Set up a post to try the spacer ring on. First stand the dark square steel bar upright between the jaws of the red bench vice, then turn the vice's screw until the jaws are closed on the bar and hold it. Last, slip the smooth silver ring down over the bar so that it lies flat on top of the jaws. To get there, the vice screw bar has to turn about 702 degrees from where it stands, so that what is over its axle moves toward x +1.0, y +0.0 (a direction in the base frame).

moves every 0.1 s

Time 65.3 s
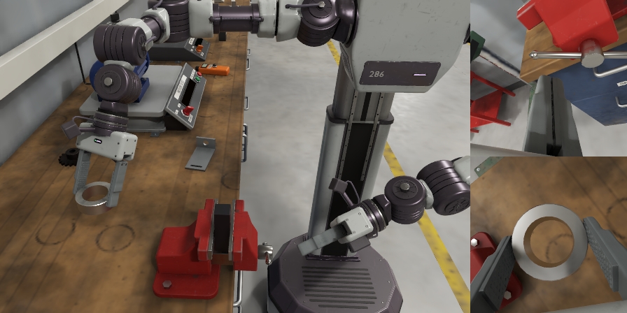C535 R426624386479585452408499539075e454559480 L520639367411537475513575565000e642587396

R561474489499479500500
R564479489500479499500
R565483489500479499500
R566485489500479499500
R567488489500480500500
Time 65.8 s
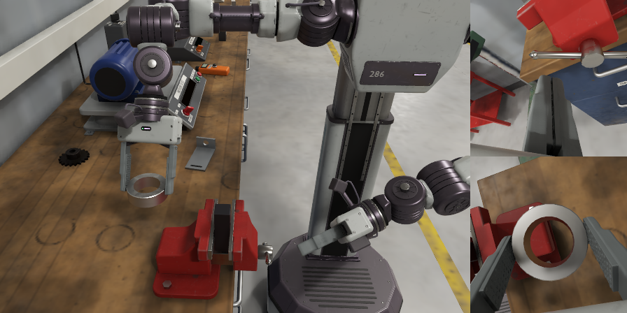C535 R455616382496585447400500507075e454558480 L520639367411537475513575565000e642587396

R567490489500480500500e500512479
R567494489500482499500e501513476
R565498490500484499500e503514473
R558501492500487499500e503512473
R545501494500489500500e504511477
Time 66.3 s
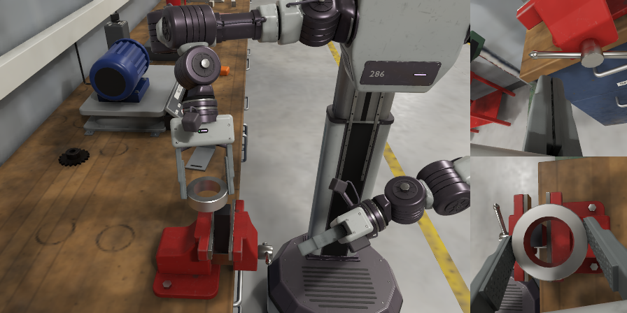C535 R483615378510585448402500482075e455564470 L520640367411537475513575565000e642587396

R529500496500493500500
hold
R505499501
hold
hold
hold
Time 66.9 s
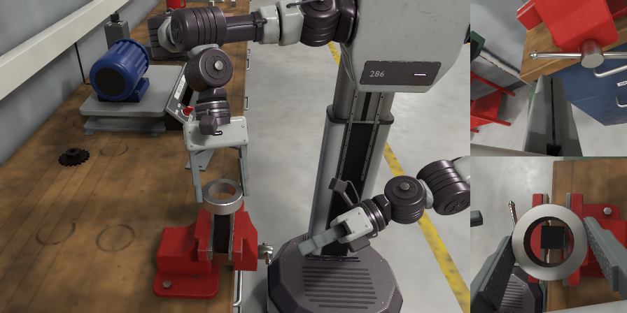C535 R488615377512585449403500477075e456566466 L520639367411537475513575565000e642587396

hold
hold
R502498501
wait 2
R501505500499500500500
R501511498
R501517499
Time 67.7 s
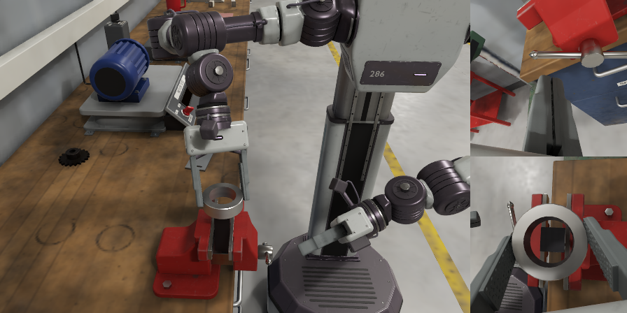C535 R488618376512585448403500477075e456566466 L520639367411537475513575565000e642587396

R501517500
R501518501
R501518501
R501517502
R501513502
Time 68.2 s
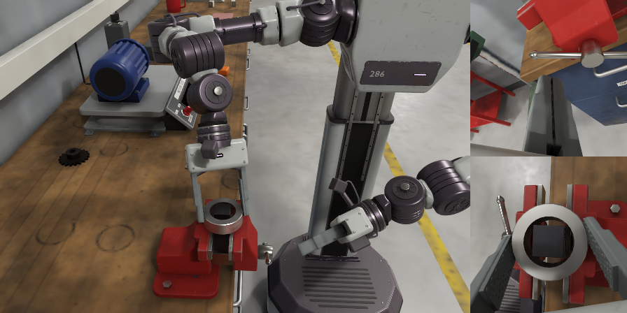C535 R488627376512585448403500477075e456568467 L520639367411537475513575565000e642587396

R501507502
hold
R502500501
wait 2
R502500501500500500517
hold
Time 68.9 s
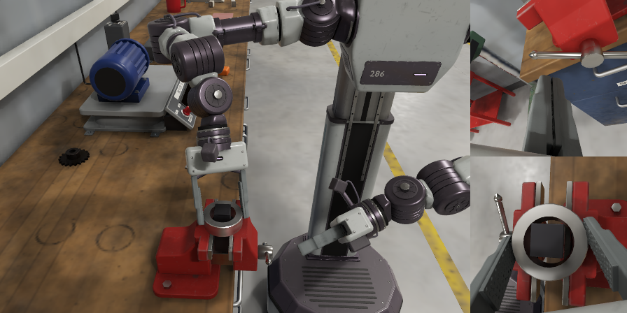C535 R488628376512585448403500477076e455568468 L520639367411537475513575565000e642587396

hold
R501499501
hold
hold
R501494503 L505497502500500500540
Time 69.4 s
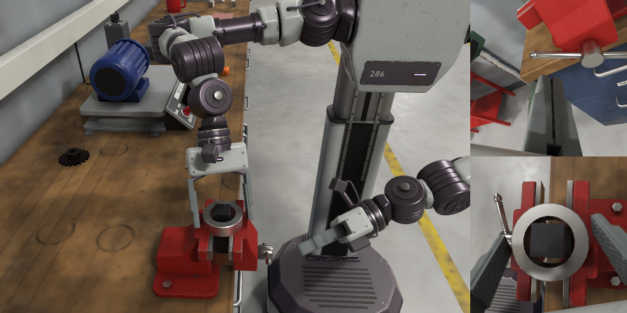C535 R488628376512585448403500477092e455568468 L520639367411537475513575565000e642587396

R500485506 L512494504500500500540
R499474514 L522490506500500500540
R497467524 L530487509500500501540
R495465532 L531486509500500501540
R494467537 L526488508500500500540
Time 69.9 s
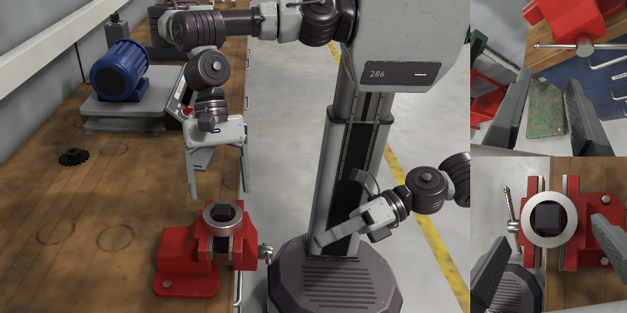C535 R486616385512584448403500477092e454562475 L531635370410537475513575565041e652584395

R494474534 L516492505500501500540
R494481527 L508497502500500500540
R497489517 L502499501500500500540
R499494509 L500500500500500500540
L501499500
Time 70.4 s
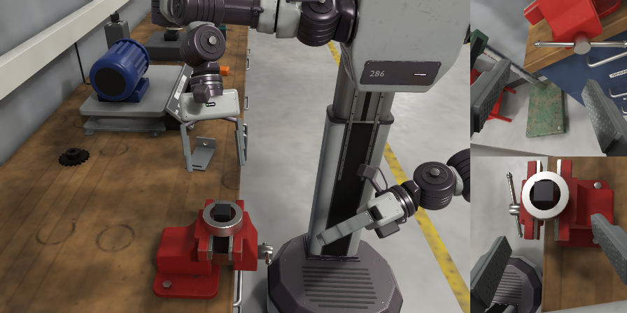C535 R484610394512585448403500477092e454553487 L533634371411537475513575565086e656582395

hold
hold
hold
hold
hold
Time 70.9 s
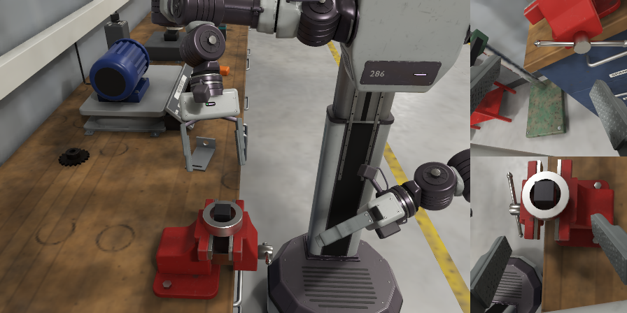C535 R484610394512585448403500477092e454553487 L534634371411537475513575565104e656582395

hold
hold
hold
hold
hold
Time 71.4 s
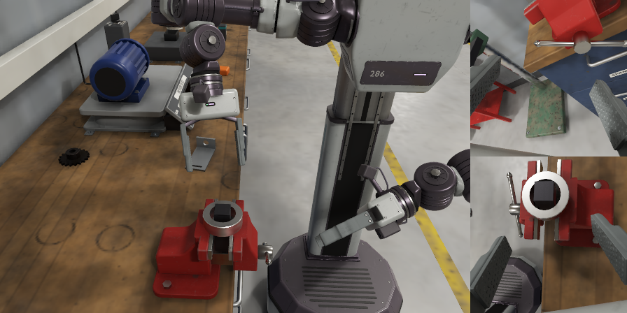C535 R484610394512585448403500477092e454553487 L534634371411537475513575565104e656582395

done
